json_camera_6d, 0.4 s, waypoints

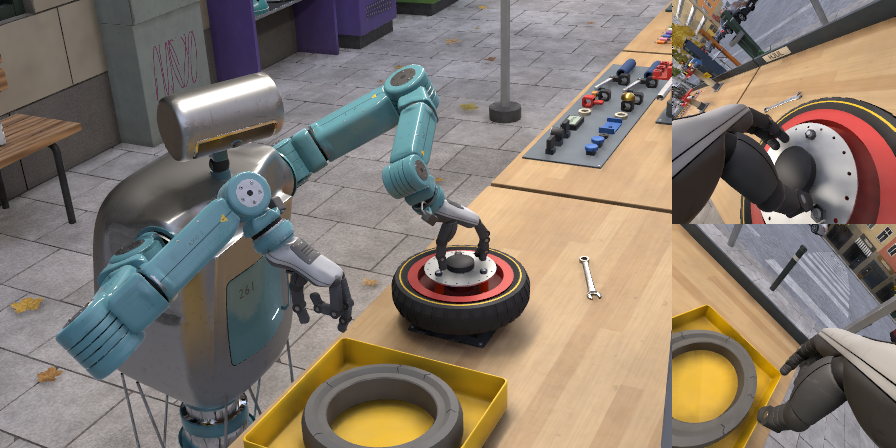R -20 144 1414, 8 90 44, 88 14 -45, 32, tips 16 15 124, 15 79 126, 6 44 74. L 245 68 1826, 8 90 44, -91 25 -34, 69, tips 13 -5 124, 23 -89 125, 5 -90 125. Base. Camera 1020, -8 -90 -44
{"right": {"position": [-0.020, 0.144, 1.414], "rotation": [0.462, -0.423, 0.780, 0.884, 0.141, -0.446], "gripper": 0.032, "thumb": [0.016, 0.015, 0.124], "index": [0.015, 0.079, 0.126], "middle": [0.006, 0.044, 0.074]}, "left": {"position": [0.245, 0.068, 1.826], "rotation": [0.416, 0.367, -0.832, -0.905, 0.250, -0.343], "gripper": 0.069, "thumb": [0.013, -0.005, 0.124], "index": [0.023, -0.089, 0.125], "middle": [0.005, -0.090, 0.125]}, "base": [0.000, 0.000, 0.000]}

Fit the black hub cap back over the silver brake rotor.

{"right": {"position": [-0.020, 0.144, 1.414], "rotation": [0.461, -0.423, 0.780, 0.884, 0.140, -0.447], "gripper": 0.031, "thumb": [0.016, 0.015, 0.124], "index": [0.015, 0.079, 0.126], "middle": [0.006, 0.044, 0.074]}, "left": {"position": [0.244, 0.065, 1.825], "rotation": [0.416, 0.368, -0.832, -0.906, 0.249, -0.343], "gripper": 0.076, "thumb": [0.016, 0.001, 0.124], "index": [0.022, -0.090, 0.125], "middle": [0.005, -0.091, 0.125]}, "base": [0.000, 0.000, 0.000]}
